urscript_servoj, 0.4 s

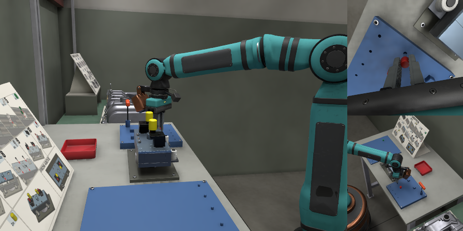R joints 26 -2 104 0 79 -1, 574 -248 948, 0 0 -100, 42 91 0, 16. Camera 450 753 1241, 7 -97 -23, -100 -8 3
servoj([0.4503, -0.0409, 1.8069, 0.0017, 1.3743, -0.0181])
rq_move(219)

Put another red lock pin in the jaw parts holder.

servoj([0.4500, -0.0384, 1.8244, 0.0017, 1.3540, -0.0178])
rq_move(255)
